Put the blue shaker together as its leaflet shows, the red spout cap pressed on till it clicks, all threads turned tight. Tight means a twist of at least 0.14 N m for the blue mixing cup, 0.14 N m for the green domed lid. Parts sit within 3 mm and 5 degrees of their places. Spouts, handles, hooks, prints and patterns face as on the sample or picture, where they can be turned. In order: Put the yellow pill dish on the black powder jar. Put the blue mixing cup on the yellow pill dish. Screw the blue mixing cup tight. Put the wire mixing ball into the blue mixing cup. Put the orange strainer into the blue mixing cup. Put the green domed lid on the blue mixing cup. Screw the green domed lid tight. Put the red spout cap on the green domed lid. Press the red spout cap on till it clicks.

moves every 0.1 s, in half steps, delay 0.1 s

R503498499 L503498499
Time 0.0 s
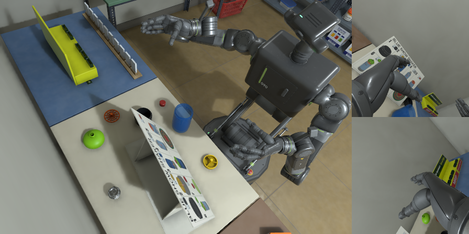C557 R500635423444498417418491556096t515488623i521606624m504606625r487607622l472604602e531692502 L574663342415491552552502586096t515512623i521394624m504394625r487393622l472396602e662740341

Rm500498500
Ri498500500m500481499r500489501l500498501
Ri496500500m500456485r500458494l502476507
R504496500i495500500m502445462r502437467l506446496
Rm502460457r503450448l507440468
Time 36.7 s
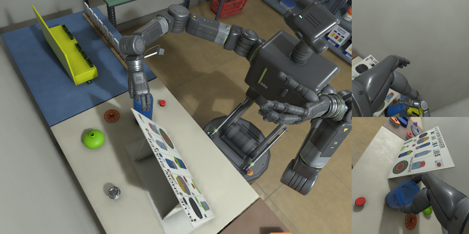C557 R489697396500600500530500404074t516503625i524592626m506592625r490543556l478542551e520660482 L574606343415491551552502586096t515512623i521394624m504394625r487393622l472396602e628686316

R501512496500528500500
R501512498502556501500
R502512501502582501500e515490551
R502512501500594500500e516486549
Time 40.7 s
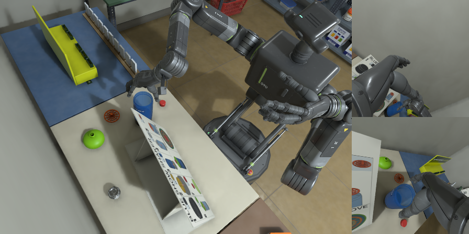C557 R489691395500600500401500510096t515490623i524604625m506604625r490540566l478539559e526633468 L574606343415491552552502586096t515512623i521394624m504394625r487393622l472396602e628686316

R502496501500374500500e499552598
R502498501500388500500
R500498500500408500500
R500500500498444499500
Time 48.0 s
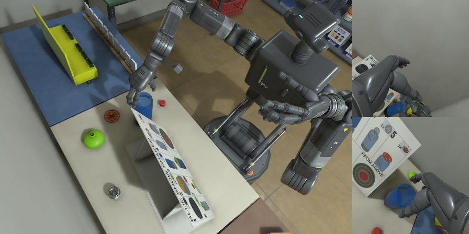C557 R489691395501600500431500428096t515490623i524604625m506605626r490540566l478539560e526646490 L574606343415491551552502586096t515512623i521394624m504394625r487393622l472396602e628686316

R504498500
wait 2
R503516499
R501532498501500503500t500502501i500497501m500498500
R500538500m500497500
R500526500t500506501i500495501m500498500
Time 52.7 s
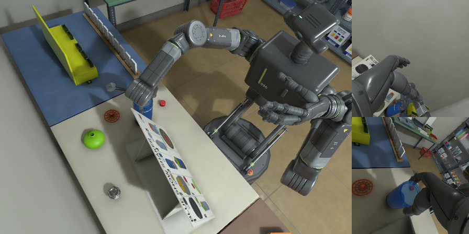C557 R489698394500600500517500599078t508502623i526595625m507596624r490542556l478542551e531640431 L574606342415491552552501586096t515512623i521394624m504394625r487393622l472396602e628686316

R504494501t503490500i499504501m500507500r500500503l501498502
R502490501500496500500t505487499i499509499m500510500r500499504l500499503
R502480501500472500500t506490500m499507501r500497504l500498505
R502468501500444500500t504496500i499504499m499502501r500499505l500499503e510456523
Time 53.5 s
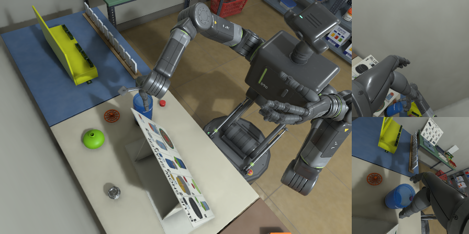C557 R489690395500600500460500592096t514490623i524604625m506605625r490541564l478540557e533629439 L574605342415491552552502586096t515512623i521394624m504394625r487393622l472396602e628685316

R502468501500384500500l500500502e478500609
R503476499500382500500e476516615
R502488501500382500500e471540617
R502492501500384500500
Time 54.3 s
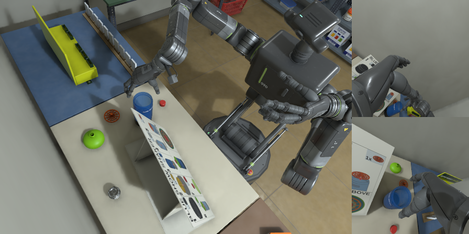C557 R489684395500600500402500478096t515489623i524604625m506604625r490541566l478540559e527635478 L574606343415491552552502586096t515512623i521394624m504394625r487393622l472396602e628686316

hold
hold
hold
B500498502
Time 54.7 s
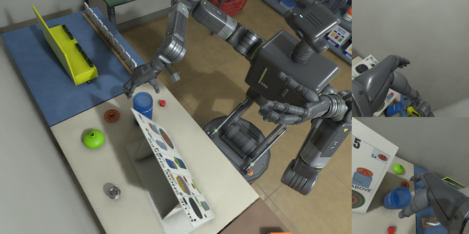C557 R489684395500600500404500473096t515489623i524604625m506604625r490541566l478540559e527636480 L574606342415491551552502586096t515512623i521394624m504394625r487393622l472396602e629686316

B499492506
B499483514
B498474521
B498465529
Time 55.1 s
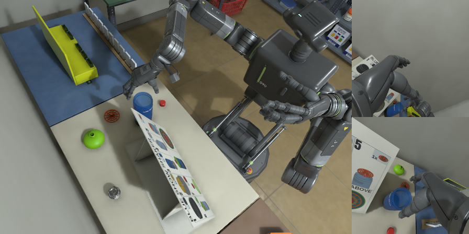C557 R488684393499600500404500471096t515489623i524604625m506604625r490541566l478540559e524636480 L574606343413491549549501587096t515512623i521394624m504394625r487393622l472396602e629686318

B497458534
B497450541
B497444545
B497440549
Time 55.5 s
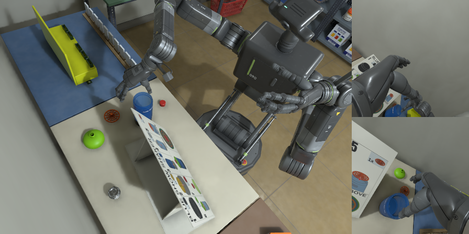C557 R481684391500600500408500461096t515489623i524604625m506604625r490541566l478540559e509636481 L572606350409491540540502592096t515512623i521394624m504394625r487393622l472396602e629686330

B497436552
B497433555
B497432556
B497433555
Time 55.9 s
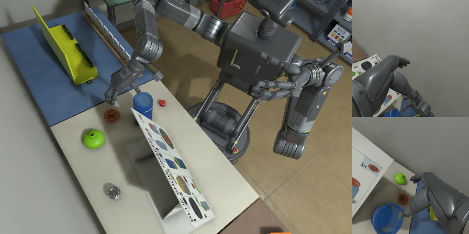C557 R472684387500600500415500448096t515489623i524604625m506604625r490541566l478540559e487636479 L567606360404491526526502597096t515512623i521394624m504394625r487393622l472396602e627686348

B497434554
B497436552
B497439551
B497444546
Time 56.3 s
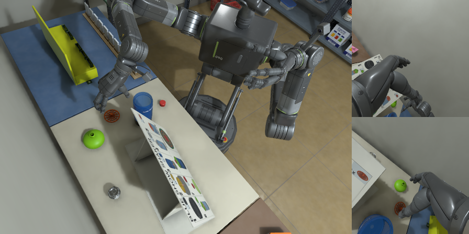C557 R463685380500600500424500436096t515489623i524604625m506604625r490541566l478540559e464636474 L562606368401491511511502599096t515512623i521394624m504394625r487393622l472396602e623686366

B497450541
B497457535
B497465529
B498474521
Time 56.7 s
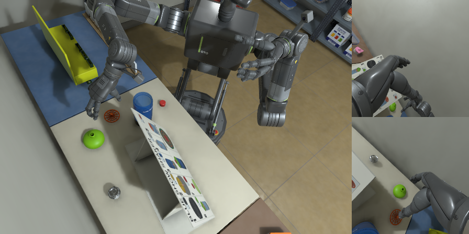C557 R457685375500600500431500427096t515489623i524604625m506604625r490541566l478540559e446636467 L556606374400491499499502600096t515512623i521394624m504394625r487393622l472396602e618686379

B499483514
hold
hold
hold
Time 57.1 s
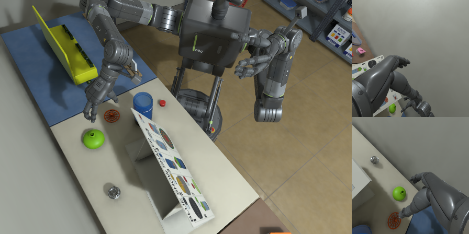C557 R456685373500600500434500425096t515489623i524604625m506604625r490541566l478540559e440636464 L555606376400491496496502600096t515512623i521394624m504394625r487393622l472396602e615686384

hold
hold
hold
hold
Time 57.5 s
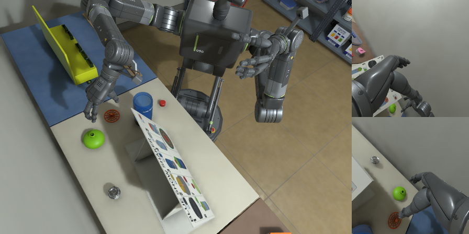C557 R456684373500600500434500425096t515489623i524604625m506604625r490541566l478540559e440636465 L555606376400491496496502600096t515512623i521394624m504394625r487393622l472396602e615686384

hold
hold
R501514479496500494500t500508501i500493501m500496500
R498534454490500488500t500513501i500488501m500490500
R495556430482500480500t500514500i500487500m500488500
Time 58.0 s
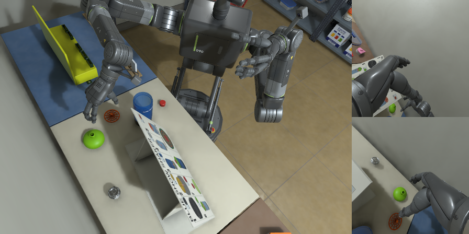C557 R456686371502600499434500425091t515494624i524599626m506602625r490541566l478540559e440637464 L555606376400491496496502600096t515512623i521394624m504394625r487393622l472396602e615686384

R491564415474500473500t500511500i500490500m500488500
R492570409470500467500t500505500i500497500m500489500e494554470
R492570407467500464500t500504500i500496500m500495500e498554467
R497568405467500464500i500501500m500501500
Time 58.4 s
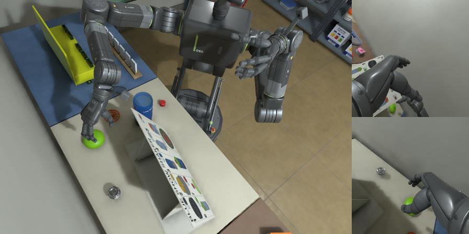C557 R454698354519597483434500425065t515507624i524588626m506587625r490541566l478540559e439645458 L555606376400491496496502600096t515512623i521394624m504394625r487393622l472396602e615686384

R503564401467500464500t500511500i500496500m500498500r500500499l500500499
R514554396471500470500t500501500i500499500r500499500l500499500
R521546393475500476500t500507500i500496500m500495500
R537526390484502485500t500496500i500499500m500499500r500500501e561544407
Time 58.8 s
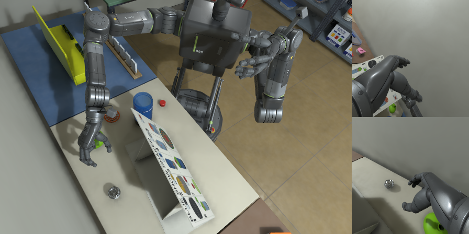C557 R456710335539586466434500425057t515512624i524585626m506585625r490540566l478539559e441656450 L555606376400491496496502600096t515512623i521394624m504394625r487393622l472396602e615686384

R548514396e577530403
R548508411e579522415
R539514436
R522512464500500500500
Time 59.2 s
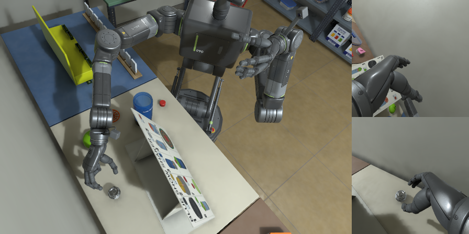C557 R463714316543582462434500425059t515510624i524584626m506584625r490540566l478539559e453662433 L555606376400491496496502600096t515512623i521394624m504394625r487393622l472396602e615686384

hold
hold
hold
R501496503
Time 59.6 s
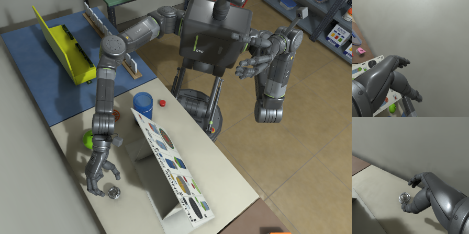C557 R465715313543582462434500425059t515510624i524584626m506584625r490540566l478539559e458665429 L555606376400491496496502600096t515512623i521394624m504394625r487393622l472396602e615686384

R506510496
R516530487497500501500
R522548483
R519550484
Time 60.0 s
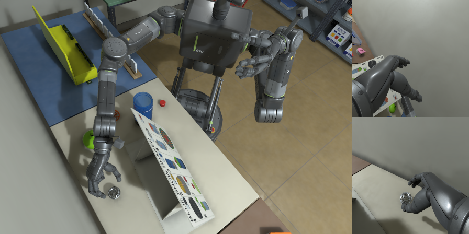C557 R466719311543582462434500425059t515510624i524584626m506584625r490540566l478539559e459667427 L555606376400491496496502600096t515512623i521394624m504394625r487393622l472396602e615686384

R512542492t500501500m500499500
R505532498t500506500i500498500m500497500r500500499l501501499
R502518501t500502500i500499500m500498500r499500500l501500500
R501508503t500503500i500499500m500498500
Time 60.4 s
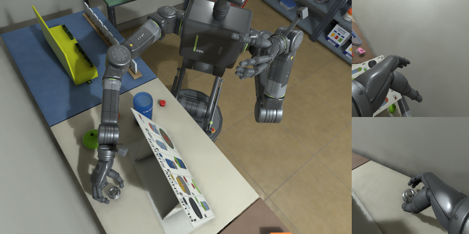C557 R468727309543582462434499425054t515513624i524583626m506582625r490540566l479539559e463673424 L555606376400491496496502600096t515512623i521394624m504394625r487393622l472396602e615686384

Rt500499500i500499500 L501498503
hold
Rt500504500i500495500m500495500r501500500
hold
Ri500495500m500495500
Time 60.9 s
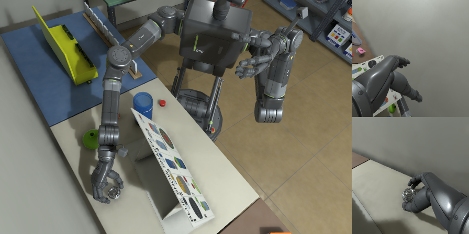C557 R468728309543582461434499425050t515514625i524580626m506579625r490540566l479539559e463673424 L555606376400491496496502600096t515512623i521394624m504394625r487393622l472396602e615686384

Rt500504500i500494500m500495500
Rt499504500i500494500m500495500
Rt499504500i500494500m500495500
Rt500499500i500494500m500500499
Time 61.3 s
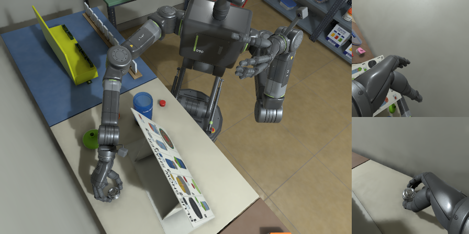C557 R468728309543582461434499425041t515518625i524573626m506574626r491540566l479539559e463673424 L555606376400491496496502600096t515512623i521394624m504394625r487393622l472396602e615686384

Ri500494500
Rt500506499i500498499m500497499
Rt500511499i499498499m500494500r500500497l500501498
Rt501512498i499497498m500494499l501500497
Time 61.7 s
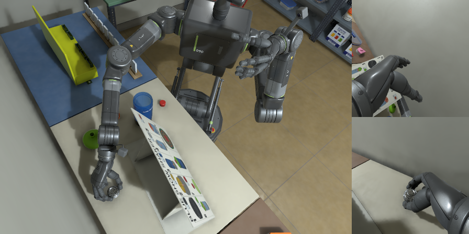C557 R468728309543582461434499425037t515518624i524568625m506573625r491540566l479539559e463673424 L555606376400491496496502600096t515512623i521394624m504394625r487393622l472396602e615686384

Rt500508499m500495499r500500497l501500497
Ri500496499m500494498r500500497l500500497
hold
Rr499500497l500500498
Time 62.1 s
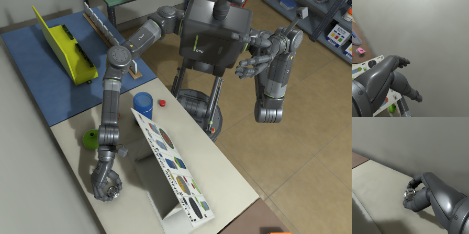C557 R468728309543582461434499425035t515519624i524568625m506572625r491540562l479539555e463673424 L555606376400491496496502600096t515512623i521394624m504394625r487393622l472396602e615686384

Rm500495499r499500497l500501498
hold
hold
Rr500501498l500501498
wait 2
R501496503r500502499l500501500
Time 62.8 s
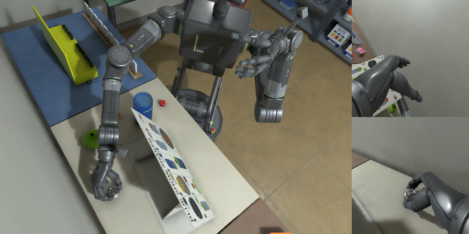C557 R468728309543582461434499425036t515519625i524568625m506572625r490541557l478541551e463673424 L555606376400491496496502600096t515512623i521394624m504394625r487393622l472396602e615686384

hold
hold
R503496503
R502492505
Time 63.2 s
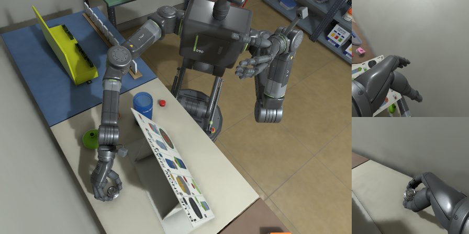C557 R468727309543582461434499425036t515519625i524568625m506572625r490543557l478542552e463673424 L555606376400491496496502600096t515512623i521394624m504394625r487393622l472396602e615686384

R496470511
R483450523
R458446548e445458543
R438458573e427460564
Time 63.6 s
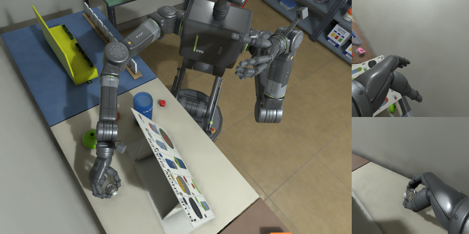C557 R466722311543582461434499425036t515519625i524568625m506572625r490543557l478542552e461670426 L555606376400491496496502600096t515512623i521394624m504394625r487393622l472396602e615686384

R428454582501504498500e424460576
R435438576501506498500t500510498m500493498e436460572
R456408554500510500500t500511498
R476388536500514500500t501512498i499496500m500492498r500501499l501500499
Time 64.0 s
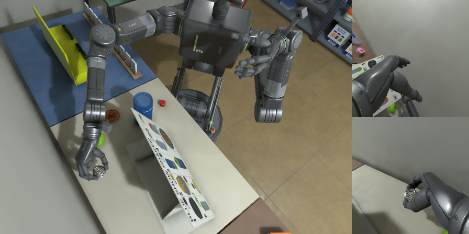C557 R453712325542581460431500427035t515520624i524568625m506572625r490543557l478542552e447662439 L555606376400491496496502600096t515512623i521394624m504394625r487393622l472396602e615686384

R493376523500516500500
R499376525502518501500e499440521
R503386544502520501500i500496499e491440535
R502400567500522500500e483444558
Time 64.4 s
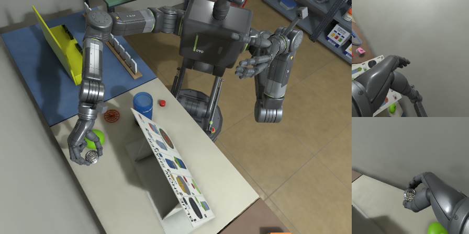C557 R451691330537582456424500435035t515520624i523568626m506572625r490543556l479542551e444652446 L555606376400491496496502600096t515512623i521394624m504394625r487393622l472396602e615686384

R502428597500522500500e468462580
R503458617500522500500e462480590
R509482623502522501500e463492591
R522494624500522500500e467502586
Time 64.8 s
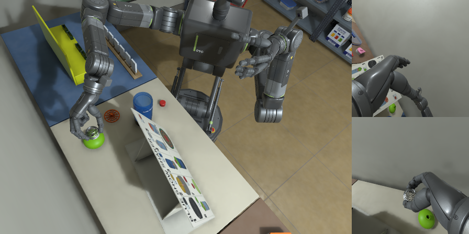C557 R451678351529581450414499448035t515520624i524567625m507572625r490543556l479542551e437644464 L555606376400491496496502600096t515512623i521394624m504394625r487393622l472396602e615686384

R540500620503522499500e475508572
R558502614501522498500e483506558
R574500605503522499500e493494536
R587500597502520501500e503482514
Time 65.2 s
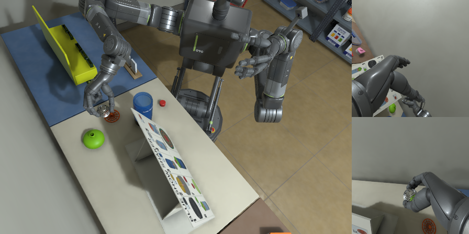C557 R458679369523581446408500460035t515520624i524567625m507572625r490543556l479542551e434645474 L555606376400491496496502600096t515512623i521394624m504394625r487393622l472396602e615686384

R597500588502518501500e511472493
R604502582502518501500e518464475
R605506578503516499500e527456461
R598512574503514499500e533456453
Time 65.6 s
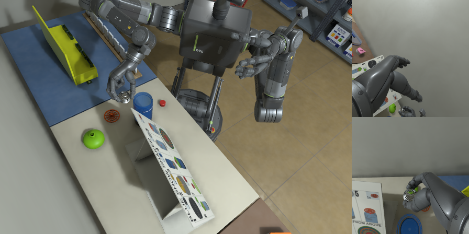C557 R477679387515581443404499473035t515520624i524567625m507572625r490543556l479542551e436638473 L555606376400491496496502600096t515512623i521394624m504394625r487393622l472396602e615686384

R580524560503510499500e530464456
R557534543e524480460
R530530522
hold
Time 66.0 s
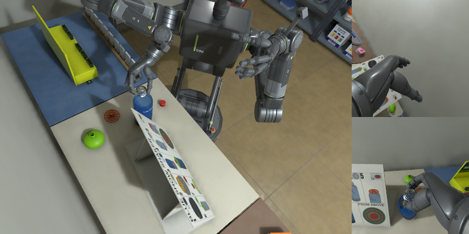C557 R488683395512581443402499478035t515520624i524567625m507572625r490543556l479542551e440634468 L555606376400491496496502600096t515512623i521394624m504394625r487393622l472396602e615686384

hold
R504498501
hold
hold
R504508500
